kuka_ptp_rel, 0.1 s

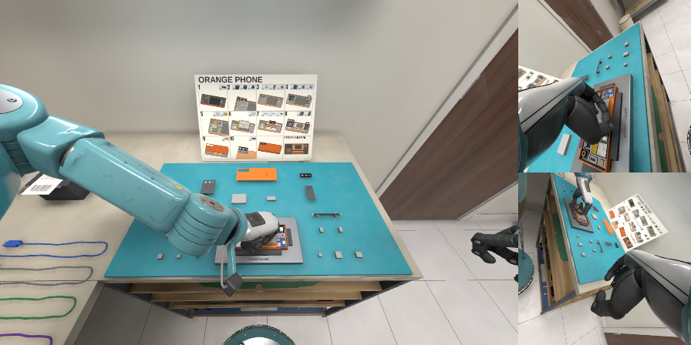R joints 121 129 -93 138 110 -77 -31, 257 -400 141, 0 0 -100, 76 65 0, 13, tips 17 27 106, 17 67 108, 6 44 74. L joints 108 23 -117 134 39 -53 79, 346 -7 33, 0 0 -100, -60 80 0, 0, tips 18 -38 107, 20 -52 108, 7 -43 74. Torso joints 261. Base. Head 0 46. Camera 167 0 467, 70 0 -72, 0 -100 0

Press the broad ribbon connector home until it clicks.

R: GRIP(13.0)
L: PTP_REL {A1 -0.54, A2 -0.07, A3 -0.16, A4 -0.22, A5 -0.57, A6 -0.07, A7 0.03}
L: GRIP(0.5)
L: SET_thumb({thumb_x 0.0, thumb_y -1.7, thumb_z 0.1})
